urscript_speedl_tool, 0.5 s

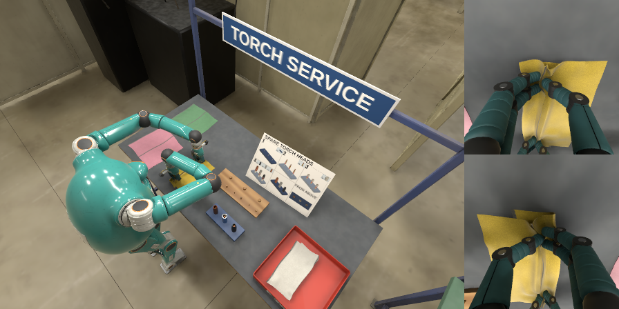R -334 1298 754, -1 100 2, -70 -2 71, 0, tips 0 -5 142, 12 8 145, -12 7 145. L -204 1297 876, -1 100 0, 70 1 -71, 0, tips 0 9 147, 12 -9 148, -12 -7 148. Base. Camera 2166, 0 82 58, 100 0 0

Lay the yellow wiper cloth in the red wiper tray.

speedl(in_tool([0.000, 0.000, -0.018, 0.00, 0.00, 0.00]), a=5) # right
rq_move(255) # right
set_thumb([0.000, 0.000, 0.000]) # right
set_index([0.000, 0.000, 0.000]) # right
set_middle([0.000, 0.000, 0.000]) # right
speedl(in_tool([0.000, -0.003, -0.019, 0.00, 0.00, 0.00]), a=5) # left
rq_move(255) # left
set_thumb([0.000, -0.035, -0.023]) # left
set_index([0.000, 0.028, -0.015]) # left
set_middle([0.000, 0.028, -0.016]) # left
set_base([0.000, 0.000, 0.000])
